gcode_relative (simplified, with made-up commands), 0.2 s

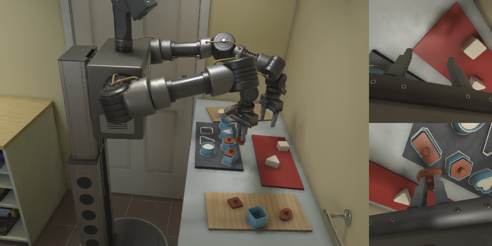R 522 0 980, 0 0 -100, -62 79 0, 14. L 685 181 963, 0 0 -100, 43 -90 0, 68. Base. Camera 232 -1112 1647, 4 88 -48, 100 -2 5

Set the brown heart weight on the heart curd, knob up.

T1 G91 G1 X0.0 Y0.0 Z0.0 A0.0 B0.0 C0.0 S11.6
M100 (base) -0.1 0.0 1.8
